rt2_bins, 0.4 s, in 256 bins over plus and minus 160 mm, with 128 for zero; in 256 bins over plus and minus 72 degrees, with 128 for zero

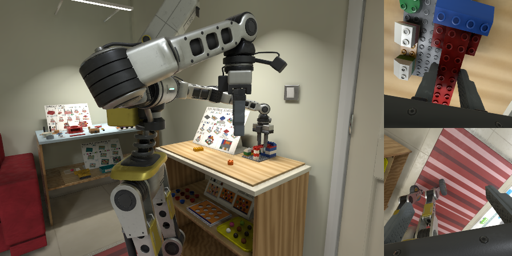R 347 -332 350, 0 0 -100, 0 -100 0, 110. L 525 467 99, 0 0 -100, 70 -71 -1, 31. Base. Camera 323 -863 442, -15 97 -18, 99 15 -2

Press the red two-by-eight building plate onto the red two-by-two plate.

0 128 128 128 128 128 128 0 128 128 134 128 128 128 161 128 128 128
